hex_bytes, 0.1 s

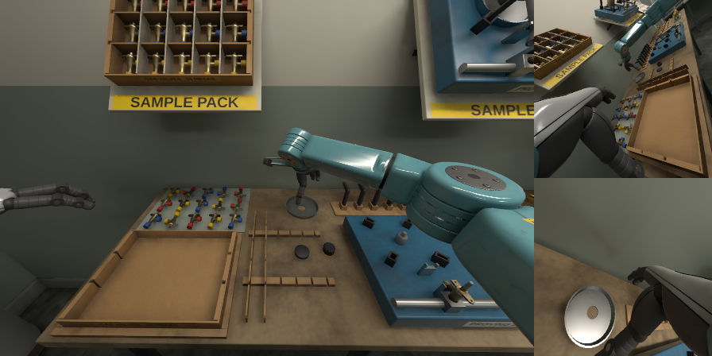R 135 358 478, 12 99 -5, 53 -3 85, 96, tips 15 -28 113, 21 122 114, 4 122 115. L -384 251 198, 19 96 18, -72 26 -65, 96, tips 16 36 106, 21 -130 107, 4 -130 108. Base. Head 0 33. Camera 437, 0 54 84, 100 0 0

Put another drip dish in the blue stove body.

8427F987A8057F97E3000800800800800800800800800800800800800800800800000800800800800800800800800800800800800800800
